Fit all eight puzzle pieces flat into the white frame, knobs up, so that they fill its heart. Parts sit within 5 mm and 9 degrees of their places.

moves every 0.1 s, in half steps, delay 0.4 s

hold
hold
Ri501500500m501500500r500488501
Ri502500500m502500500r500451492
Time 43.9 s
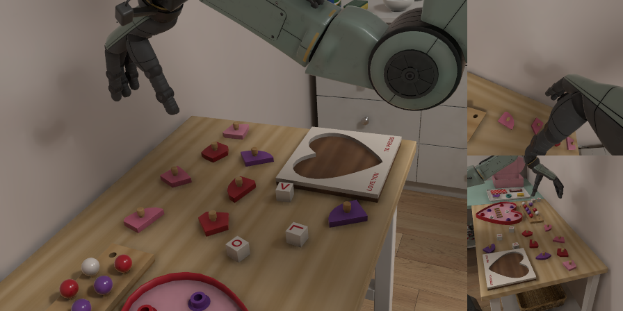C530 R452578441500600500425500566115t519487648i527625649m505626650r484626645e547555388

Ri503500500m502500500r502429465
Rm502500500r503439437
Rr503470444
Rr501494468
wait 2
B505500500
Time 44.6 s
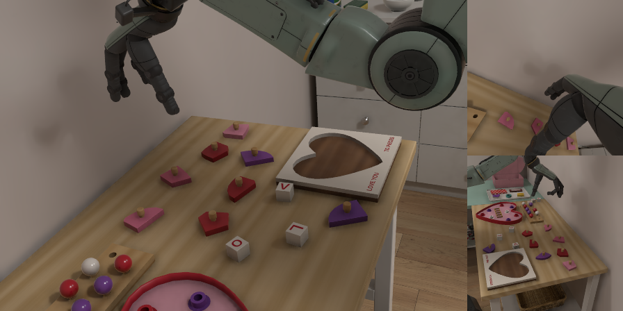C530 R452578441500600500425500566115t519487647i530625649m508626650r486550598e547555388

B517500500
B530500500
B537500500
B536500500
B527500500
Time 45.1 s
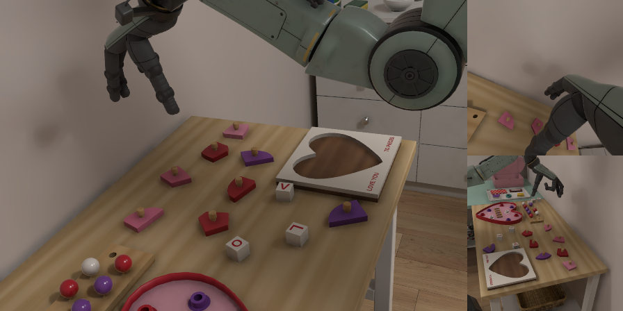C530 R451578442500600500425500566115t519487647i530625649m508626650r486548580e545555390

B513500500
hold
hold
hold
hold
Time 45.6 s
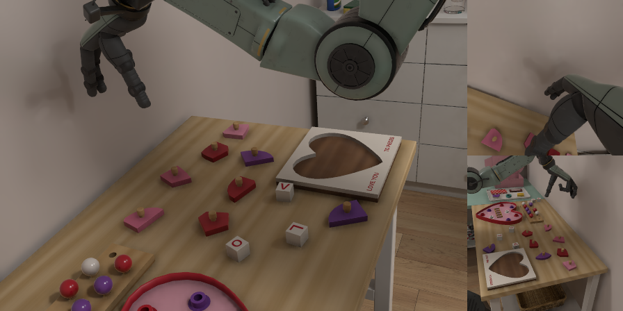C530 R436580455501600500425501566115t519487647i530625649m508626650r486548580e533554400

hold
hold
hold
R525498508500520500500t500501501i500496501m500499500
R545502524500542500500t500505501i500493501m500495500
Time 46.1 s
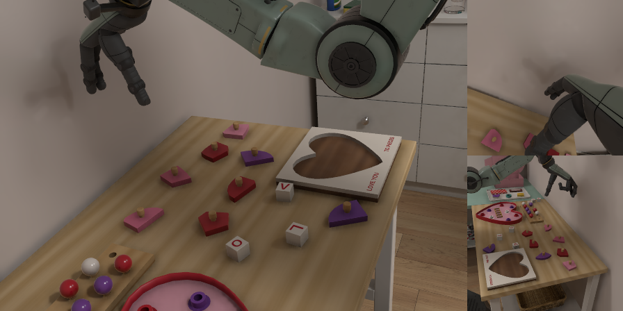C530 R438579454500600500425500566115t519487647i530625649m508626650r486548580e534555400

R557506532500554500500t500508501i500490500m500492500
R566504534500562500500t500511501i500490500m500490500
R570508536501564499500t500510501i500490500m500489500
R570510536501564499500i500490500m500489500
R570514536501564499500t500505499i500489500m500489500
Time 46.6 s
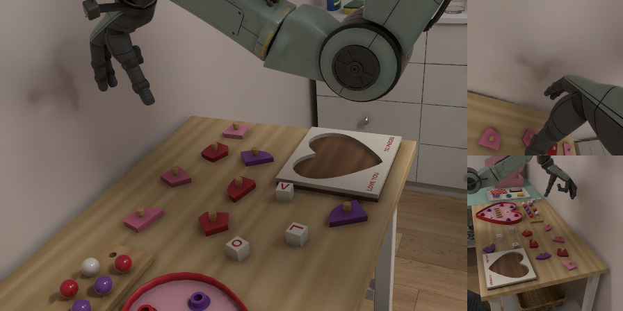C530 R444579457500600500440500580113t519489648i530619650m508623650r486548580e536556399

R569520537500564497500t500503498i500489500m500489500
R569526537500566497500t500506499i500489500m500489500
R569530534501564499500t500508500i500489500m500489500
R569538534501562499500t500510500i500489500m500489500
R564546533499560499500t500511500i500489500m500488500
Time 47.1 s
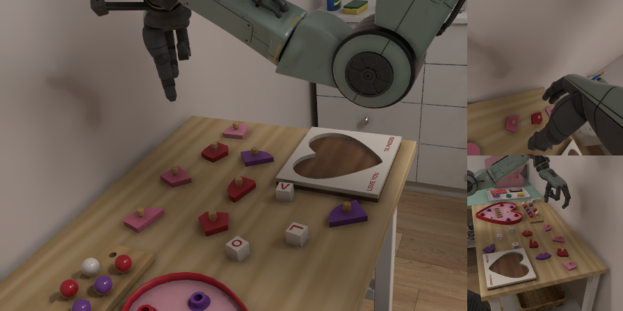C530 R464582467499600500497500600083t520502649i530603650m508606650r486548580e539557398

R558554531499556499500t500511500i500495500m500488500
R551562527501548499500t500511500i500495500m500495500
R542570522501538499500t500511500m500495500
R534574516501530499500t500511500
R522576511500522500500t500505499i500496499m500495499r500500499
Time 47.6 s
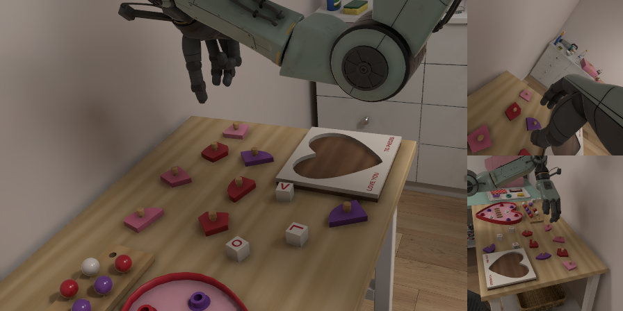C530 R482592477499600500554501584053t520515649i530586650m508588650r486548580e539556403

R515576508500514500500t499500500i501499500m500499500
R507562504t500501500
R503546500500502500500t500507499i500498500m500498499
R500524500t501516496i499493498m500494497r500500497
R500506500t500501500i500501500m500501500r500500501
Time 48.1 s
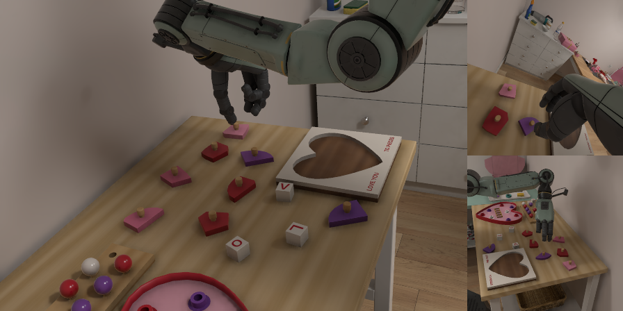C530 R492613481500600500577500563033t520529648i530581650m508580650r486548580e539555406

Rr500500501
hold
hold
hold
hold
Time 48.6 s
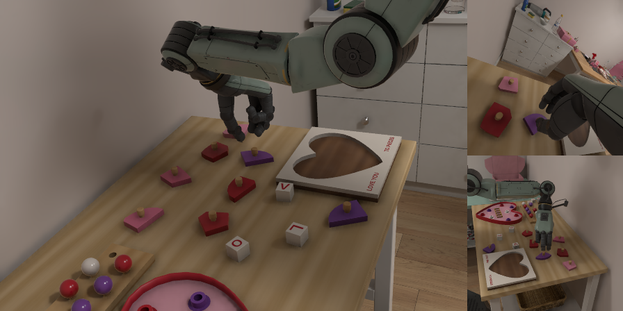C530 R492621482500600500579500562023t520537647i531578649m508579649r486548579e538555407

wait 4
R510506495t500504500i500497500m500497500
R517514493t500505500i500495500m500496500
R514528494t500505500i500495500m500496500
R505538497t500504500i500495500m500495500
R501538499t500503500i500495500m500496500
R500528500t500503500i500495500m500495500
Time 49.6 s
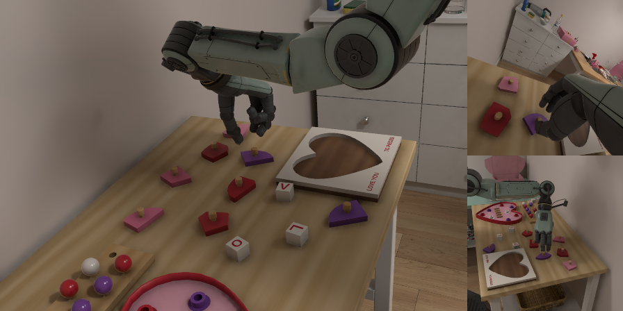C530 R494623481500600500578500562029t520533649i531580650m508580650r486548580e540556406

R500514500t500504500i500495500m500495500
Rt500504500i500495500m500495500
Rt500504500i500495500m500495500
Rt500504500i500494500m500495500
Rt500504500i500494500m500495500
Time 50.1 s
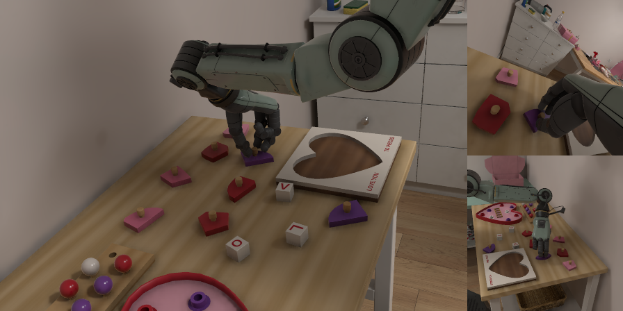C530 R495631481500600500578500562015t520539649i531572650m508573650r486548580e540556406

Rt500499500i499499500m500495500
Rt500503499i499498499m500499499
Rt501508497i499497498m500498498r500500497
R500496500t501508498i500497499m500500499r500500496
R500474500500498500500t500506498m500499499
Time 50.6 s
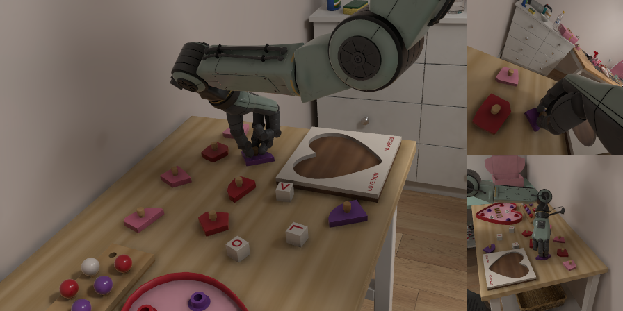C530 R495631481500600500578500562005t520543649i532566651m508567650r486548580e540556406

R501452499500494500500i499497499m500498499r500500497
R507444493500480500500r500500497
R512446489500464500500t501506499r500500497
R518458486500452500500t501507498m500497498r500501497
R520474483500442500500i499496498m500496498r500501497
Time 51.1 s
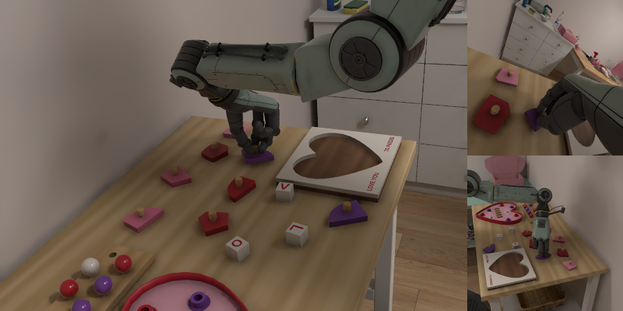C530 R495627481500600500578500563004t520544648i531566650m508567650r486548576e541557405

R522488482501438499500r500501497
R523498483501436499500r500501497
R522500482500436500500i499496499r500501497
R522500482499436501500
R522500482501438501500
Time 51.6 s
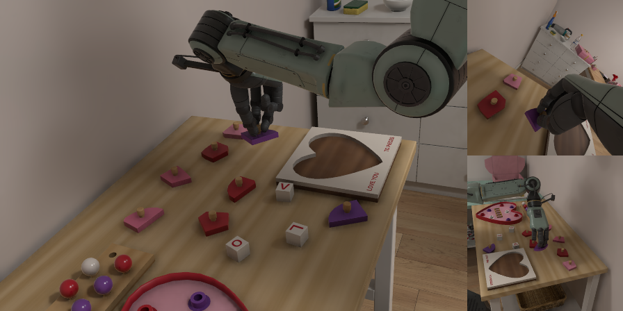C530 R499616477500600500545500589003t520544648i531566650m508567649r486549571e558564392

R520502483501442501500
R519502485500446500500
R518500486500448500500r500501500
R518500486499448501500
R518500486499450501500
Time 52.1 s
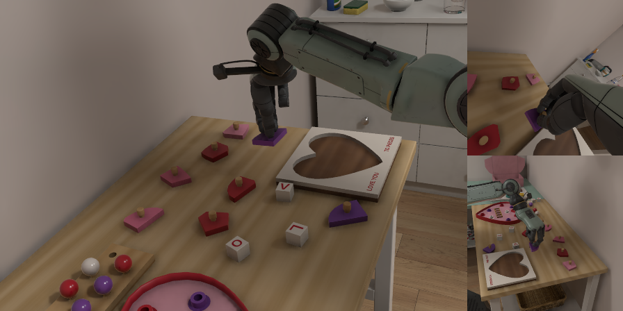C530 R505616472500600500485500599003t520544648i531566650m508567649r486551568e574567380

R518500486500450500500
R516502485500448500500
R517502483500448500500
R519500485500448500500
R519500485499444499500
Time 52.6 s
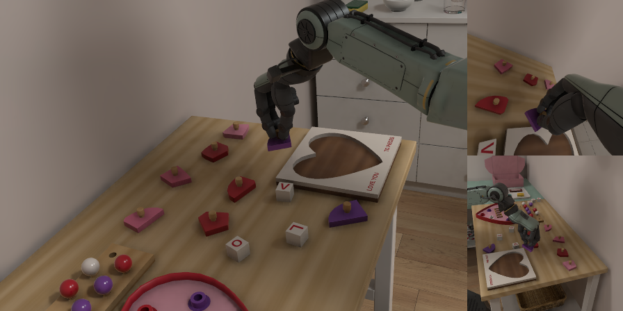C530 R509616468500600500439500579003t520544648i531566650m508567649r486551568e578567375

R520502483499438499500
R520500483500436500500
R520500483499436499500
R522500482499436499500
R523502483499436499500
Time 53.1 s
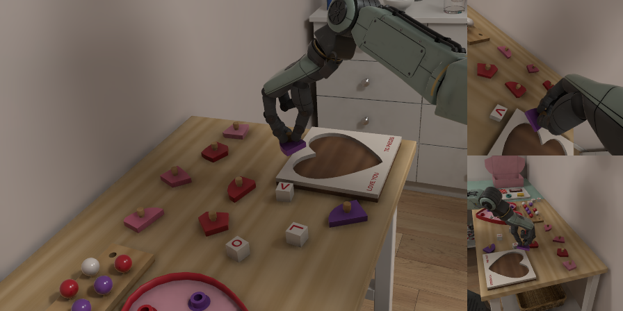C530 R515616463500600501407500538003t520544648i531566650m508567649r486551568e577567378

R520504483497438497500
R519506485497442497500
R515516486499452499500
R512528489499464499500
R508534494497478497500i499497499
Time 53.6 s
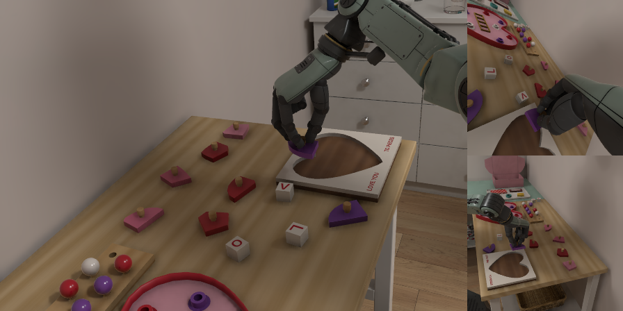C530 R520616458499600501403499477003t520544648i531566650m508567649r486551568e573566389

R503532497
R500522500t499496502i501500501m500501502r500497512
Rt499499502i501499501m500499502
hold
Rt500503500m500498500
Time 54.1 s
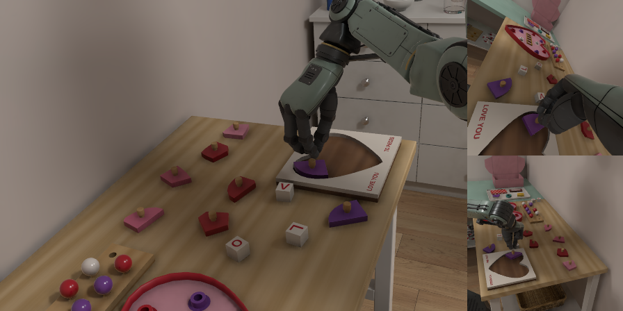C530 R524622456499600500416499445000t520549647i530563649m508563648r486551568e572566395

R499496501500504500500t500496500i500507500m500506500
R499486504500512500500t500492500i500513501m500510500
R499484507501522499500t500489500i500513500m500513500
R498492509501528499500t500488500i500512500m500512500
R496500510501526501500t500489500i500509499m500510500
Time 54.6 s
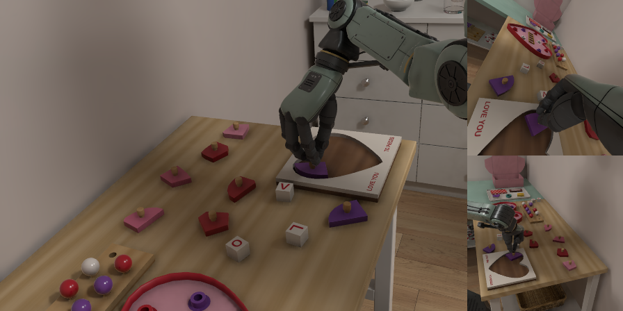C530 R524624456500600499416500446000t519548649i531562650m508563650r486548580e572566395

R498506509501520501500t500493500
R499506504500512500500
hold
R500500500500502500500
hold
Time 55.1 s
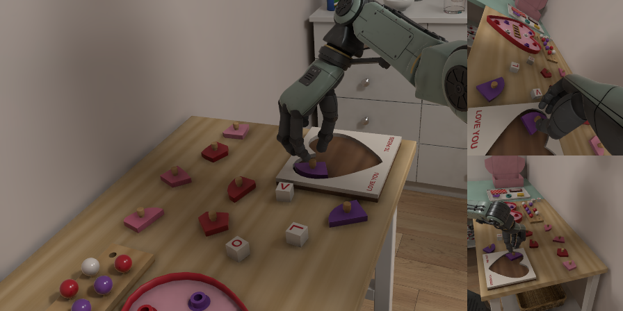C530 R523622458500600500406500465028t519533649i531580650m508580650r486548580e573566391

hold
hold
R501512499t500504500i500498500m500497500
R500522497t500505500i500496500m500495500
R500524497t500505500
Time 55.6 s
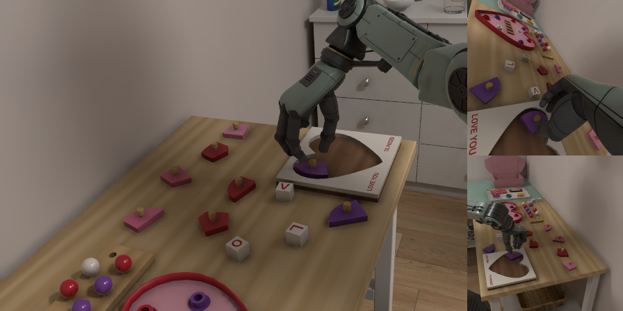C530 R523623458500600500405500469032t519531648i531582650m508581650r486548580e573566390

R500520500t500504500i500496500m500495500
R500514500t500504500i500496500m500495500
R500508500i500496500m500495500
Rt500504500i500496500m500495500
Rt500504500i500496500m500495500
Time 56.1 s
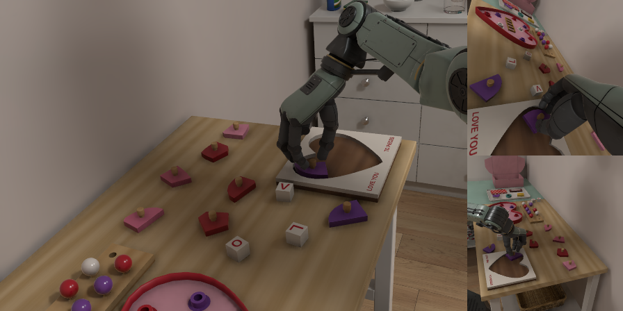C530 R523628458500600500405500469022t519536649i531578650m508576650r486548580e573566390

Rt500504500i500496500m500495500
Rt500504500i500496500m500495500
Rt500504500i500496500m500495500
Rt500499500i500496500m500500499
Ri500495500m500501499
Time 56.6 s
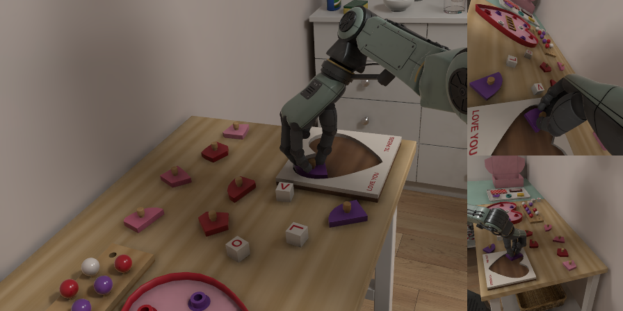C530 R523629458500600500405500469009t520542649i531571650m508568650r486548580e573566390

Rt500504499i499499500m500498499
Rt500509498i499499499m500495499r500500497
Rt500507498i499501499m500496499r500500496
Ri500499499m500497499
Rt500505498i499497499r500500497
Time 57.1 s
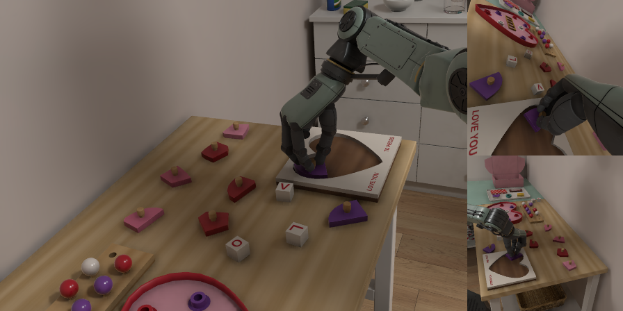C530 R523629458500600500405500469006t520541649i531567650m508567649r486548580e573566390

Rr500500497
R500496500t500506499r500500497
R500478500r500501497
R501458499500498500500r500501497
R501448496500486500500m500497499
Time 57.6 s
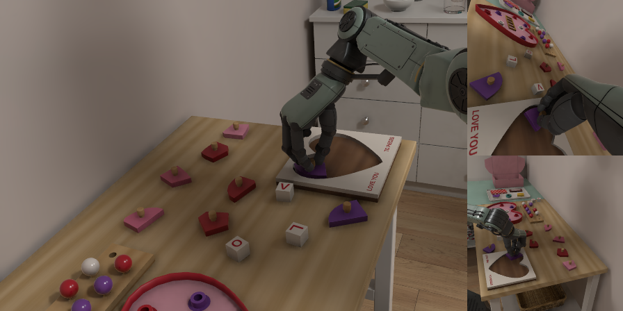C530 R523629458500600500405500469004t520544648i531569650m508565650r486549574e573566390

R502450491500476500500t500506498r500501498
R502482491500474500500t500507497i499496498m499496498r500501498
R501520493499478499500r500501498
R501536496497488500500t500506498i500496499r500501498
R500532500t500505499i500497499m500497499r500501499
